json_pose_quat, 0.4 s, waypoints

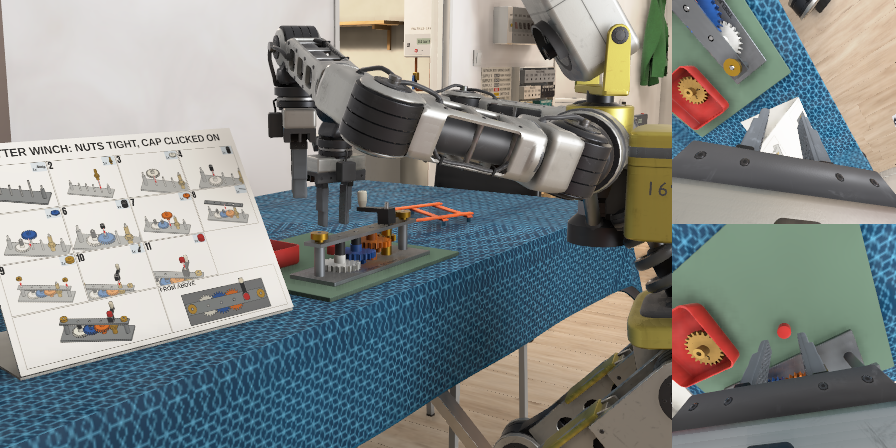R 520 -48 75, 4 -1 -100, -50 -86 -1, 38. L 441 256 180, 0 0 -100, -48 88 0, 41. Base. Camera -129 1415 367, 40 -90 -19, -92 -40 0
{"right": {"position": [0.520, -0.048, 0.075], "rotation": [0.001, -0.965, 0.261, -0.021], "gripper": 0.038}, "left": {"position": [0.441, 0.256, 0.180], "rotation": [0.001, 0.246, -0.969, 0.001], "gripper": 0.041}, "base": [0.000, 0.000, 0.000]}

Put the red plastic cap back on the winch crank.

{"right": {"position": [0.519, -0.047, 0.022], "rotation": [0.001, -0.959, 0.284, -0.003]}, "left": {"position": [0.441, 0.256, 0.179]}}
